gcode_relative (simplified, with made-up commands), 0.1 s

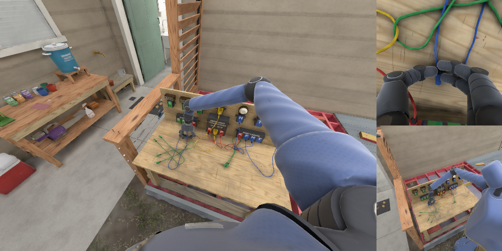R 833 -158 20, 2 7 -100, 32 94 7, 1, tips 0 -15 158, 15 5 159, -15 13 160. Camera 139 -23 911, 68 -15 -72, -21 -98 0

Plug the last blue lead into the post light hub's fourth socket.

G91 G1 X-10.8 Y-4.1 Z18.7 A-0.4 B0.0 C-0.6 S0.0
